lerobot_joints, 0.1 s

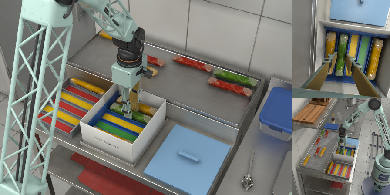R joints 90 23 123 0 35 -90, 31 -594 87, 0 1 -100, 1 100 1, 37. Torso joints 15. Base. Camera -560 349 1209, 35 -63 -69, -88 -48 0
{"j1.pos": 90.0, "j2.pos": 22.6, "j3.pos": 122.6, "j4.pos": 0.0, "j5.pos": 35.2, "j6.pos": -89.6, "grip.pos": 21, "t1.pos": 15.0, "forward.pos": 0.0, "left.pos": 0.0, "turn_left.pos": 0.0}

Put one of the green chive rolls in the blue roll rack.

{"j1.pos": 90.0, "j2.pos": 22.5, "j3.pos": 122.6, "j4.pos": 0.0, "j5.pos": 35.2, "j6.pos": -89.6, "grip.pos": 28, "t1.pos": 15.1, "forward.pos": -0.1, "left.pos": 0.0, "turn_left.pos": 0.0}
